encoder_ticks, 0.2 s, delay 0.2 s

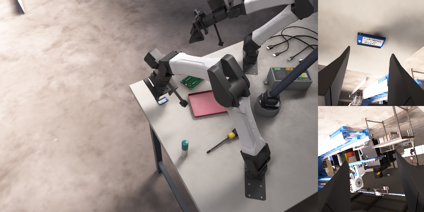R joints -5 -37 148 9 82 0, 358 -301 119, 86 7 -51, -3 100 7, 75. L joints 35 33 81 44 86 -11, 443 31 43, 28 -28 -92, 73 69 1, 64. Camera 278 722 894, 16 -59 -79, -98 -19 -6
1995,1628,3737,2156,2984,2051,75,2441,2420,2965,2543,3025,1920,64

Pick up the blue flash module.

1995,1628,3737,2156,2984,2051,75,2443,2453,2979,2497,3022,1925,64
